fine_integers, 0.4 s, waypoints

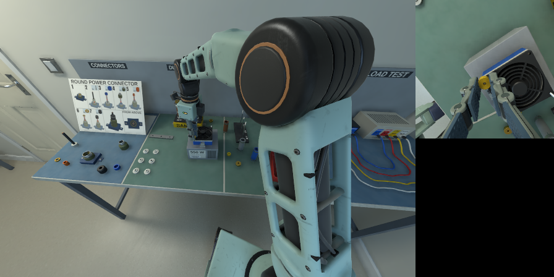R 381 398 148, -1 0 -100, 100 6 -1, 17. Camera -6 166 590, 64 27 -72, 38 -92 0
38138,39782,14842,-21534,-22775,6,1746

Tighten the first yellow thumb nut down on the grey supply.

38137,39785,14942,-21444,-22837,21,3166
